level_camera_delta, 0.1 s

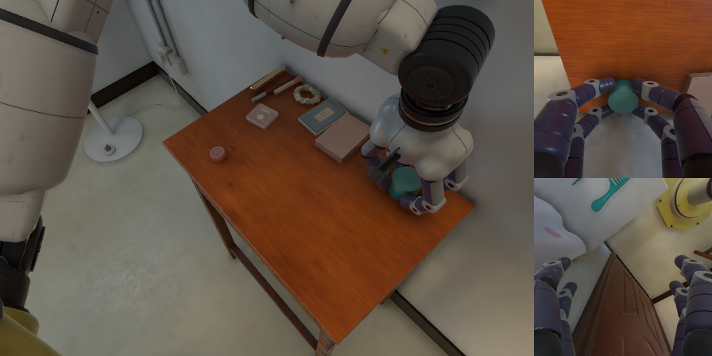R -70 444 -774, 0 100 0, -8 0 100, 202, tips 29 -117 235, 29 116 235, -29 116 235, -29 -116 235. L 225 620 377, 12 99 10, -63 0 77, 29, tips 30 27 233, 29 -27 233, -29 -27 233, -29 29 234. Camera 652, -8 84 54, 100 9 0

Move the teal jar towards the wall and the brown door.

R500500500 L500501500500500500504t500503500i500497500m500497500r500503500
